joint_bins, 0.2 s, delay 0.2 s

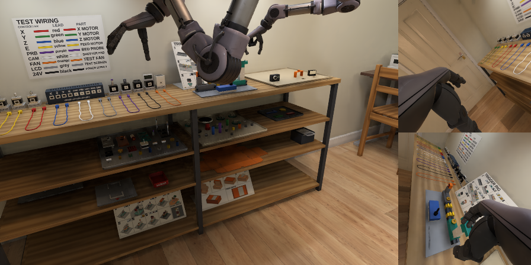R joints -16 63 113 56 -49 5, 441 -460 1055, 0 0 -100, 96 29 0, 50, tips 15 14 124, 23 79 126, 5 79 126, -11 40 66, -27 38 59. L joints 10 17 130 155 106 -143, 472 335 1141, 12 23 -97, -62 -74 -25, 96, tips 15 12 123, 26 -105 124, 5 -106 125, -16 -106 122, -40 -102 103. Torso joints 701. Base. Camera -267 896 1236, 58 -71 -39, -78 -62 -5

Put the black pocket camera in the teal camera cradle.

130 126 128 128 126 127 134 128 128 128 128 128 128 128 128 128 128 128 128 128 128 128 129 128 127 128 128 128 255 128 128 128 128 128 128 128 128 128 128 128 128 128 128 128 128 98 88 138
